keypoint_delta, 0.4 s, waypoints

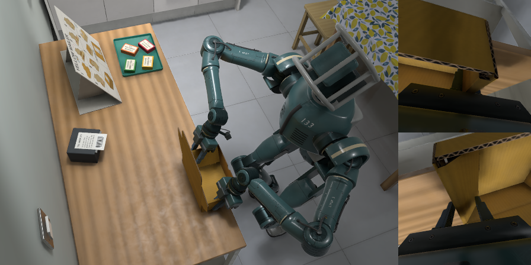R 64 1269 725, -36 88 -32, 39 -17 -90, 47. L 141 1298 526, -48 86 -18, 34 0 -94, 9. Base. Camera 2120, 5 83 55, 100 -6 0

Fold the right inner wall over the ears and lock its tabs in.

R512520487482487537469509540 L501506501495498502498498494 B500500500
